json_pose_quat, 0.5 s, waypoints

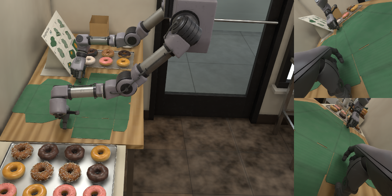R 578 -214 849, 1 9 -100, 19 98 9, 40, tips 14 7 115, 24 81 114, 5 43 75, -11 40 66, -27 38 59. L 583 195 849, 2 -9 -100, -16 98 -9, 40, tips 14 -7 115, 24 -81 114, 5 -44 75, -11 -40 66, -27 -38 60. Base. Camera 223 1494 1922, -3 -82 -57, -100 -1 5
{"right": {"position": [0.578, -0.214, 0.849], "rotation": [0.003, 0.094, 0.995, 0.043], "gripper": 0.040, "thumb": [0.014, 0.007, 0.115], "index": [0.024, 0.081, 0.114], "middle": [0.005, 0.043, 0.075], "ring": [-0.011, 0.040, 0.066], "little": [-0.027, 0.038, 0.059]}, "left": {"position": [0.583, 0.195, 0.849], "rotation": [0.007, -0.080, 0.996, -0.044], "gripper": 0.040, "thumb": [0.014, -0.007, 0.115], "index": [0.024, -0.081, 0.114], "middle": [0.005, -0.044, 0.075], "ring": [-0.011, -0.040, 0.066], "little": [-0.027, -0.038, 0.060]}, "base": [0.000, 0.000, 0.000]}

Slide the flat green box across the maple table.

{"right": {"position": [0.576, -0.199, 0.888], "rotation": [0.002, 0.093, 0.994, 0.053], "gripper": 0.024, "thumb": [0.016, 0.018, 0.111]}, "left": {"position": [0.582, 0.181, 0.888], "rotation": [0.006, -0.080, 0.995, -0.052], "gripper": 0.023, "thumb": [0.017, -0.019, 0.110], "ring": [-0.011, -0.040, 0.067]}}
